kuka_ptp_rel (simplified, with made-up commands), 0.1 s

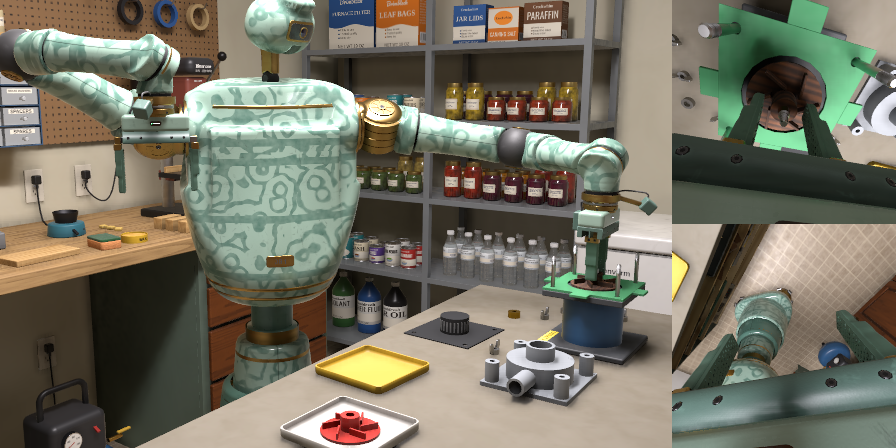R joints 145 54 -123 124 -93 101 -151, 362 -242 332, 0 0 -100, 0 -100 0, 110. L joints 60 74 -54 76 -134 109 6, 438 567 149, -1 -1 -100, 67 -75 0, 44. Torso joints 373. Base. Camera 1692 -227 493, -96 22 -18, 22 98 0

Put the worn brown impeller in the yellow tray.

L: PTP_REL {A1 0.04, A2 -0.17, A3 -0.03, A4 -0.24, A5 -0.06, A6 0.01, A7 -0.06}
L: GRIP(14.8)
